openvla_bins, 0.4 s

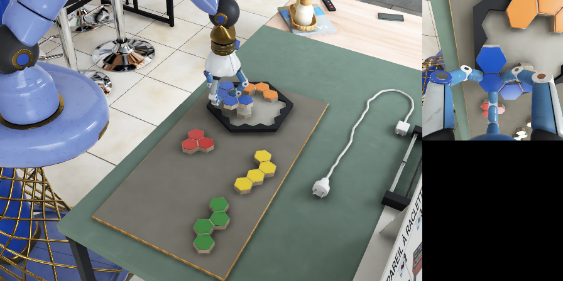R 28 -117 1322, -1 74 68, 60 55 -59, 33, tips 0 -26 132, 20 12 132, -20 13 132. Base. Camera 864, 0 -73 -68

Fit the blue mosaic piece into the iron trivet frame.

141 113 151 127 137 138 33 128 128 128 128 128 128 128 128 128 128 128 128
